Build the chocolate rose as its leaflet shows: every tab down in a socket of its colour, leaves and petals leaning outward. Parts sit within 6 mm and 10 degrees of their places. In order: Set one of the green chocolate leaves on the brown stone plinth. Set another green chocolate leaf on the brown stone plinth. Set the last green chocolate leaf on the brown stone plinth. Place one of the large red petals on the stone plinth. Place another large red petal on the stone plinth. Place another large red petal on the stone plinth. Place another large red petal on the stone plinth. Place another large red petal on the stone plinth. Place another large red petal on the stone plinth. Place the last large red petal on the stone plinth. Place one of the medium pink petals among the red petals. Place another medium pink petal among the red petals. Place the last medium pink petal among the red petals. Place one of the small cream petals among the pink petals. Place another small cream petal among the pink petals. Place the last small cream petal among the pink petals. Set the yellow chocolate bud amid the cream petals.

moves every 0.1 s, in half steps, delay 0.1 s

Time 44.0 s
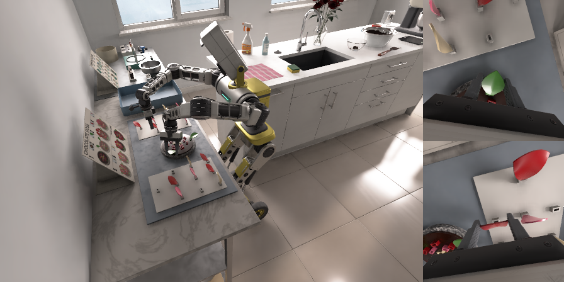C540 R394708534500600501462500593058e432647594 L434713471492593464401498514044e482626445

L500504500
L499506498
L500508500
hold
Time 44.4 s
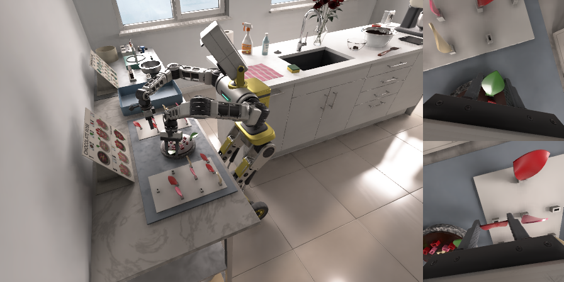C540 R394709534500600500462500593058e432647594 L434714471492593463401497514044e481626447

hold
L500502500
hold
L500502500500500500510
hold
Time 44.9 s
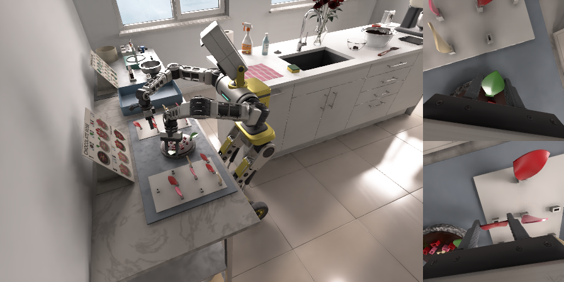C540 R394708534500600501462500593058e432647594 L434714471492592463401497514044e481626446

R500498500 L500498500
R502490495 L502486499
R507478486 L506470498501504497503
R516458472 L519446494504514494500
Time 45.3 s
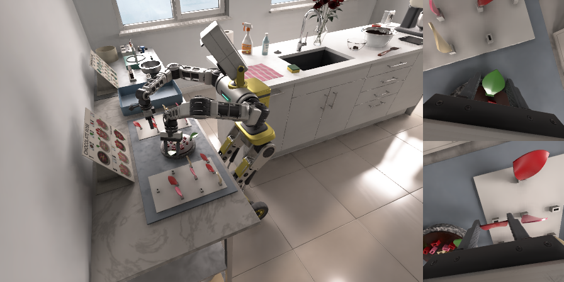C540 R394708533500600500462500593058e432647594 L434713471492592463401497514054e482626446

R527442456e499468477 L537432491509524490507
R539448436499500503500e495470463 L564444487515542483500
R547468420e495478450 L584468483519558477508
R553486409499500503500e494486438 L601488478522572476500
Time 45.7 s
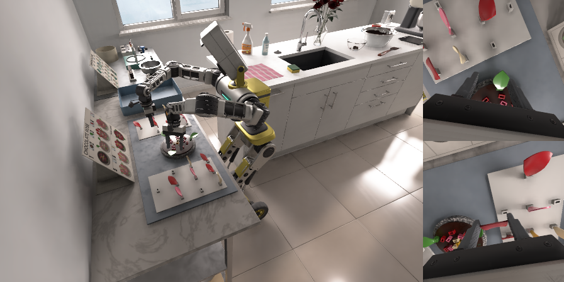C540 R400698524499600500462500593058e431641589 L443701469493595470406503533064e490618437

R557496403497500503500e495490431 L610498474525580477500
R556500405497500503500 L607500475525576481500
R551502414 L594502481522566486500e585524428
R541510431498500501500 L570502486518550491500
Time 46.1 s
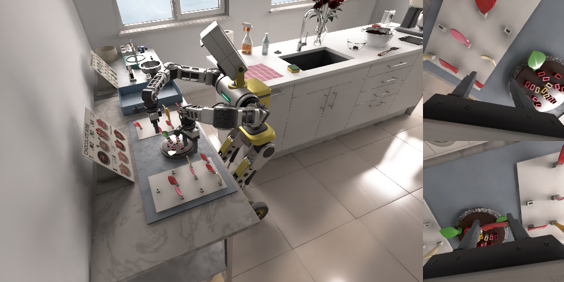C540 R410696506497600499462500593058e430639574 L462699464496599487433507574072e508620416

R532518448499500503500 L546502492513534495500
R519526466 L524502496506518498500
R509530481 L510502498502508499500
R504524494 L502500499
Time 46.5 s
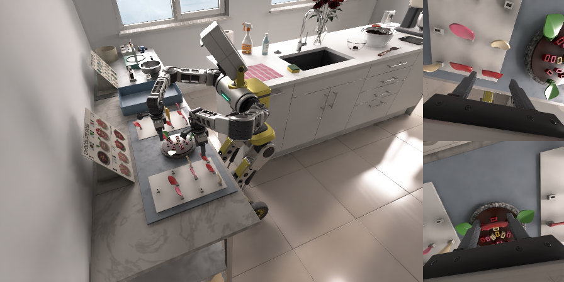C540 R418699492495600499462499593058e431640564 L476700462499600500462500593072e519624408

R502514499
R500506500
hold
hold
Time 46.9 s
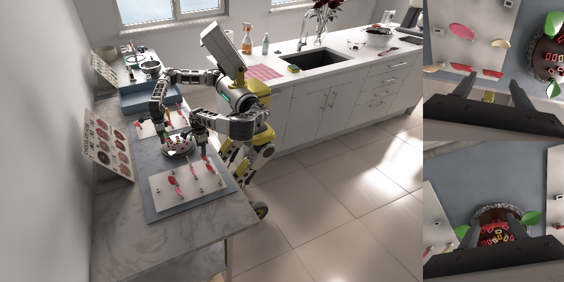C540 R419703491496600499462499593058e430642563 L476700462499600500463500593072e520624407

hold
R498500501
R497504499
R497508499
R500510500
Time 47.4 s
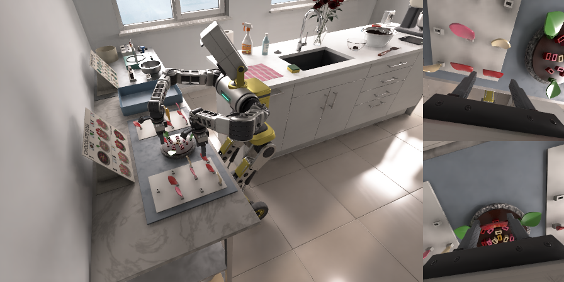C540 R418704491496600499462500593058e430642563 L476700462500600500463500593072e520624407

R501512502
R503514501
R500514500
R500510500
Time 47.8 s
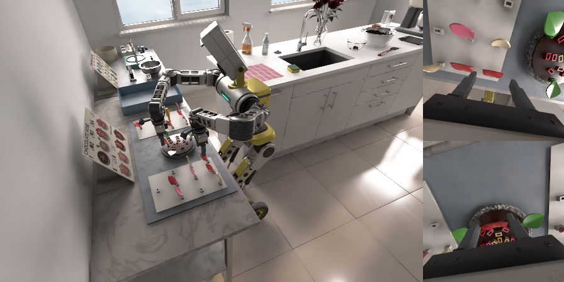C540 R418706491496600499462500593058e430643563 L476700462500600500463500593072e519624407

hold
R500502500
hold
hold
R500500500500500500510
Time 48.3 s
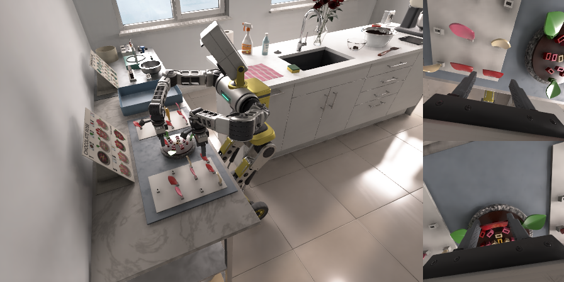C540 R418707491496600499462499593058e430644563 L476700462500600500463500593072e519624407

R500500500500500500506
hold
hold
R500496500
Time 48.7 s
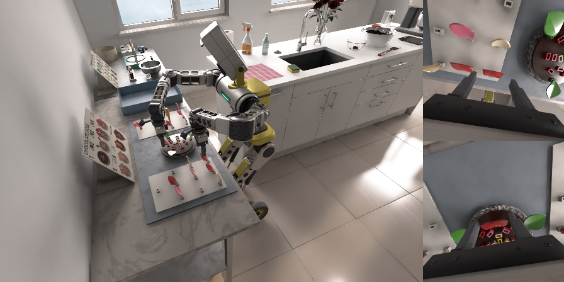C540 R418707491496600499462499593064e430644563 L476700462500600500463500593072e519624407

R500486504
R499470513500500500503
R499450533499500498500
R498438557
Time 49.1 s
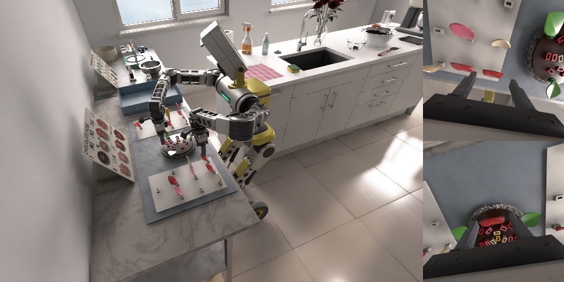C540 R418703493496600499462499593067e430642564 L476700461500600500463500593072e519624407

R497454586501500497500
R495478608501500497505
R495492623501500497500e514498618
R495498630503500497500e525498617
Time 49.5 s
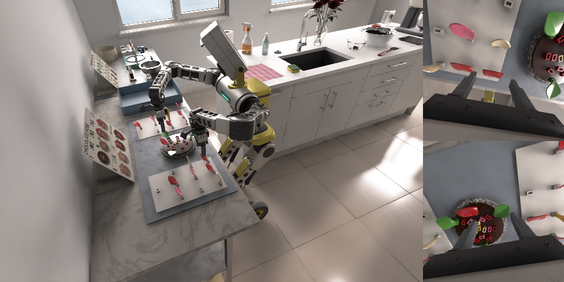C540 R418695513497600498462500593072e431639581 L476700462500600500463500593072e520624407

R497500623503500497500
R495502608502500495500
R495502582
R497500555
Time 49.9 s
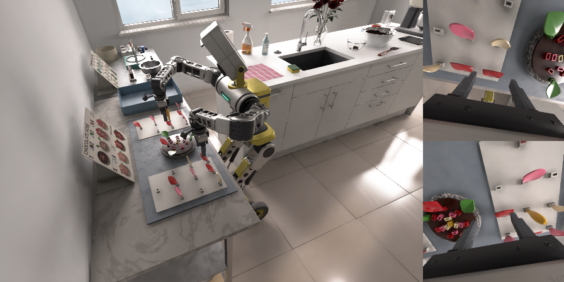C540 R417695537500600499462501593072e437640605 L476700462500600500463500593072e520625407

R499500529
R498500512
hold
hold
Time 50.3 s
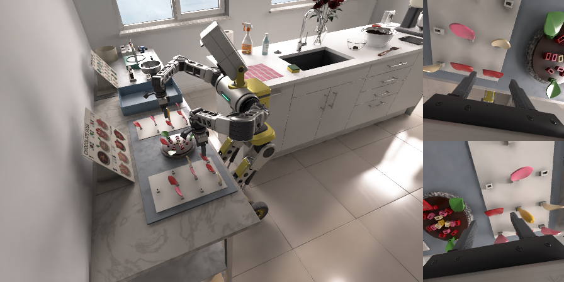C540 R417695543500600500462500593072e440641611 L476700462500600500463500593072e520625407

R500500500
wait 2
R500508500
R500520500
R500542500502500499500
R503560501
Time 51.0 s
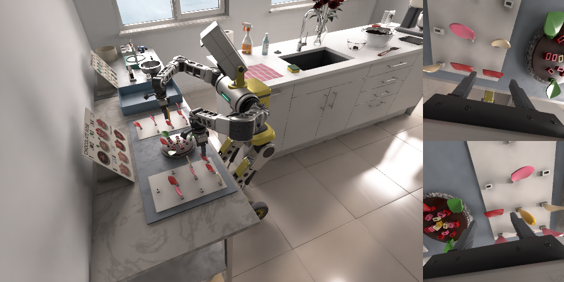C540 R417697543500600500462500593072e440642611 L476700462500600500463500593072e520625407

R502568499
R500564500
R500546500
R500526500
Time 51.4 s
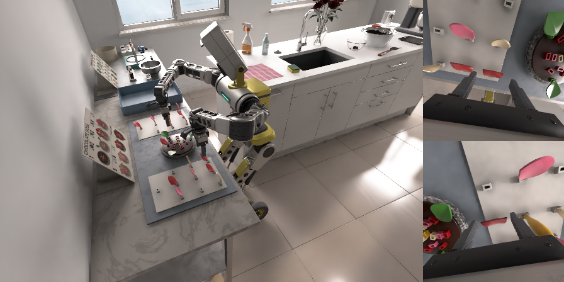C540 R417711543501600501462499593072e439647611 L476700462500600500463500593072e520625407

R500510500
hold
hold
R500500500500500500484
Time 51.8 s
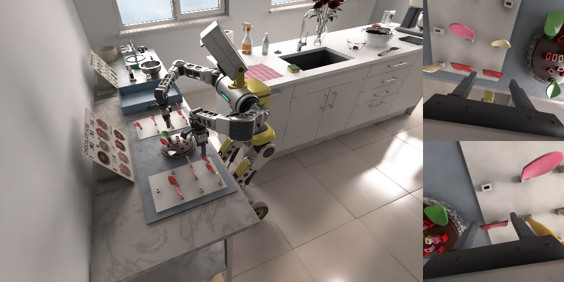C540 R417713543500600501462500593072e439648610 L476700462500600500463500593072e520625407

Re501494502
hold
R500500500500500500496
hold
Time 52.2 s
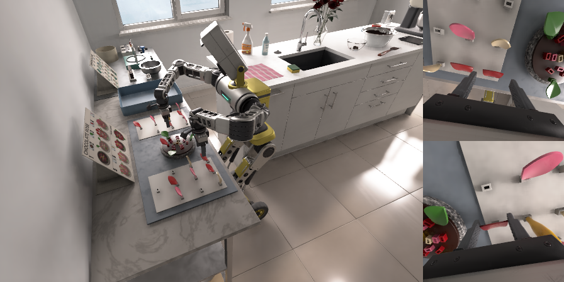C540 R417713543500600500462500593058e439648610 L476700462500600500463500593072e519624407

R500494500
R500488500
R500482500
R500480500
R498484501
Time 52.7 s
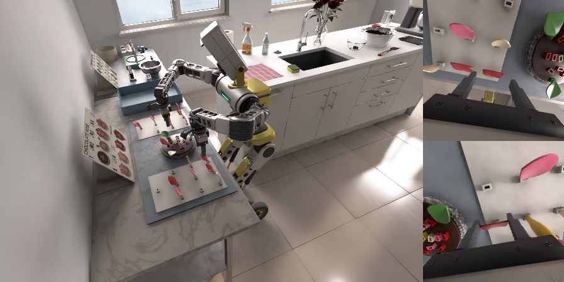C540 R417711543500600500462500593058e439647611 L476700462500600500463500593072e519624407

R497490499
hold
R500498500
hold
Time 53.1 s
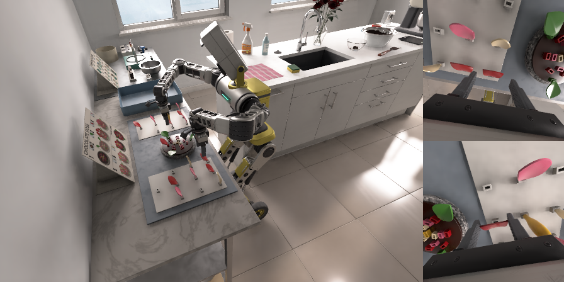C540 R417709543500600500462500593058e439646611 L476700462500600500463500593072e519624407

hold
R502490495500506500500
R503476486500512500500
R503462471501522502500
R504454453501534502500
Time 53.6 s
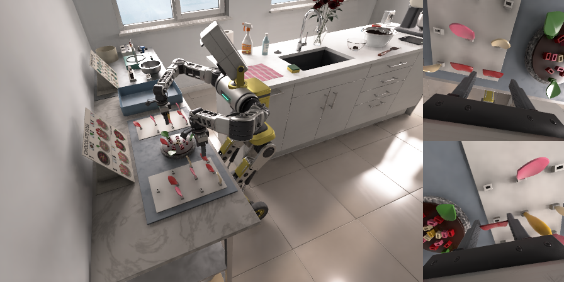C540 R417706542500600500466500594058e439645610 L476700462500600500463500593072e519624407

R507464432501550502500e477472438
R508482419502562504500e474474422
R507496413502568506500e476482415
R509500412500568504500e480488415
